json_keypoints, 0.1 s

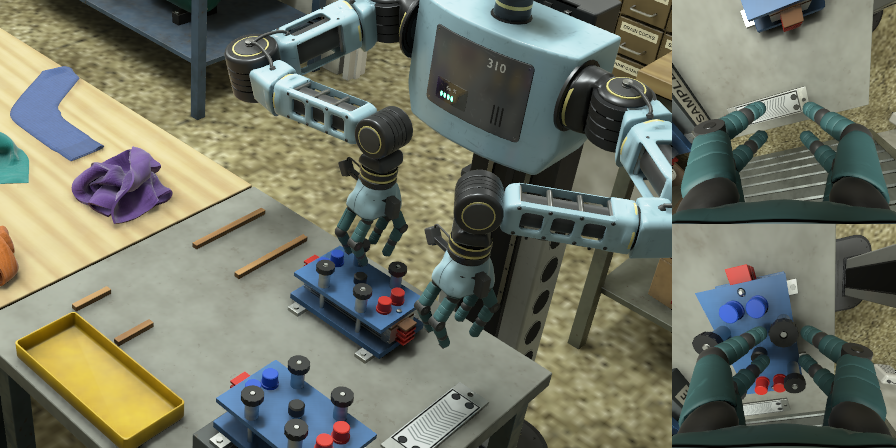R 350 -2 112, -1 0 -100, -98 18 1, 34, tips 18 -25 131, 19 25 131, -19 25 131, -19 -25 131. L 432 231 144, 0 0 -100, -96 29 0, 37, tips 19 27 131, 19 -27 131, -19 -27 131, -19 27 131. Base. Camera 1442 819 1125, -63 -52 -58, -68 73 9
{"right": {"points": [351.1, -1.3, 232.4, 376.9, -6.6, 112.2, 323.7, 3.1, 112.6], "thumb": [18.2, -25.0, 130.7], "index": [18.6, 25.2, 131.0], "middle": [-18.6, 25.0, 131.1], "ring": [-18.6, -24.8, 131.3]}, "left": {"points": [432.4, 231.8, 264.3, 404.9, 239.8, 144.3, 459.9, 223.1, 144.3], "thumb": [18.6, 27.0, 131.1], "index": [18.6, -26.7, 131.1], "middle": [-18.6, -27.0, 131.1], "ring": [-18.6, 27.0, 131.1]}, "base": [0.0, 0.0, 0.000]}

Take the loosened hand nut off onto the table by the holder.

{"right": {"points": [361.0, -6.9, 231.9, 379.3, -26.9, 112.0, 342.6, 12.2, 111.9], "thumb": [18.6, -25.4, 130.6], "index": [18.6, 25.7, 130.9], "middle": [-18.6, 25.0, 131.2], "ring": [-18.6, -25.1, 131.3]}, "left": {"points": [432.5, 231.7, 264.3, 404.7, 239.9, 144.3, 460.2, 223.0, 144.3], "thumb": [18.6, 26.8, 131.2], "index": [18.6, -27.5, 131.3], "middle": [-18.6, -27.8, 131.3], "ring": [-18.6, 28.1, 131.3]}, "base": [-0.1, 0.1, 0.000]}
